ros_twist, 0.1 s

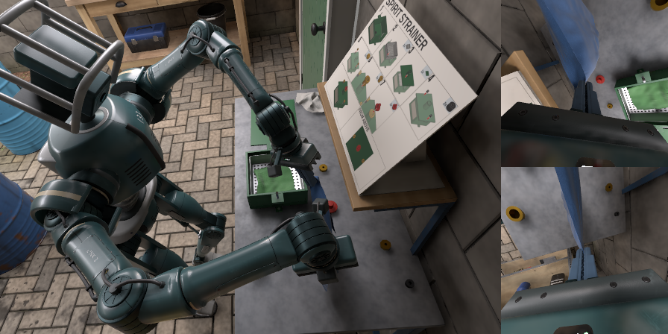R 624 -262 296, 22 15 -96, 95 17 25, 2. L 579 -36 293, 40 -11 -91, -77 49 -41, 2. Base. Camera 571 -500 928, -19 61 -77, 98 13 -13

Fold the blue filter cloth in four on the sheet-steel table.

right_twist: {linear: {x: 0.000, y: 0.000, z: 0.000}, angular: {x: 0.00, y: 0.00, z: 0.00}}
right_gripper: {position: 0.000}
left_twist: {linear: {x: 0.000, y: 0.000, z: 0.000}, angular: {x: 0.00, y: 0.00, z: 0.00}}
left_gripper: {position: 0.000}
cmd_vel: {linear: {x: 0.000, y: 0.000}, angular: {z: 0.00}}
